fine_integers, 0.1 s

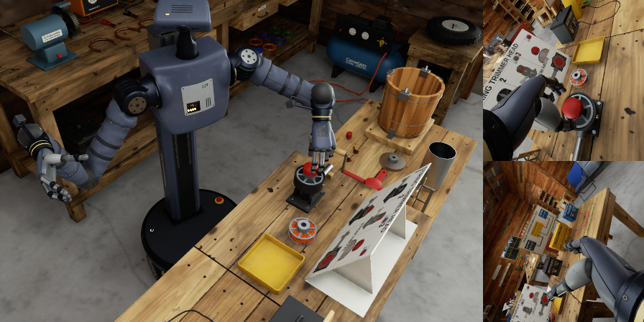R 359 -498 1168, 73 68 3, 67 -70 -25, 96, tips 15 -12 123, 21 106 124, 4 106 125, -13 107 122, -28 104 102. L 534 198 1028, -2 -3 -100, -88 48 0, 67, tips 15 -6 125, 23 -88 126, 6 -88 125, -10 -40 66, -22 -39 60. Base. Camera 1269 -580 1971, -61 41 -67, 54 84 3
35930,-49844,116809,-17515,-4479,-16332,9600,1492,-1202,12307,2112,10563,12425,394,10632,12533,-1256,10667,12163,-2816,10435,10224,53448,19771,102760,15895,-26741,206,6685,1499,-600,12484,2339,-8797,12579,606,-8775,12536,-999,-4008,6619,-2156,-3921,5973,0,0,0

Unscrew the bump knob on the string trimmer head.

35905,-49744,116868,-17517,-4495,-16332,9600,1492,-1200,12307,2112,10562,12425,393,10631,12533,-1256,10666,12164,-2816,10434,10224,53423,19627,100348,14255,-28004,-74,6686,1506,-577,12482,2336,-8817,12578,679,-8757,12536,-1005,-4011,6622,-2135,-3921,5985,2,0,-3
